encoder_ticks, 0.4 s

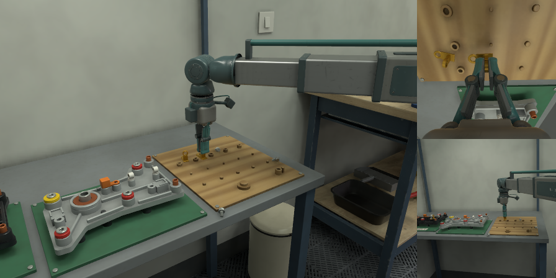R joints 56 88 136 136 0 -88 -57, 454 -611 70, 0 -1 -100, -2 100 -1, 5. Torso joints 657. Base. Camera 916 139 464, -50 -78 -38, -84 55 -1
2689,3053,136,136,2043,1045,1395,5,657,0,0,2048

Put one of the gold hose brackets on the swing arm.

2612,3087,145,145,2047,1008,1010,0,657,0,0,2048
